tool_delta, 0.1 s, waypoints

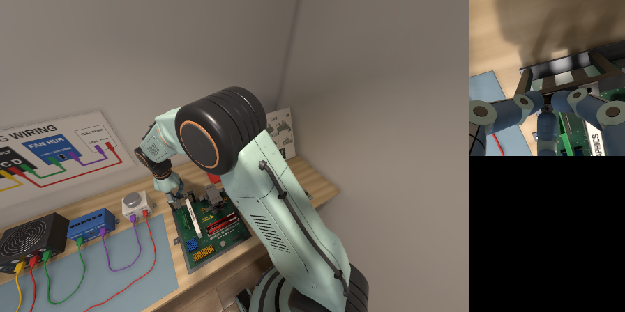R -252 584 351, 0 100 0, 95 0 -30, 10, tips 0 -12 147, 11 7 146, -12 7 147. Base. Camera 697, 0 70 71, 100 0 0

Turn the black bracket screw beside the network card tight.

R500500500500500449510t500494499i505504500m495503499 B499500500
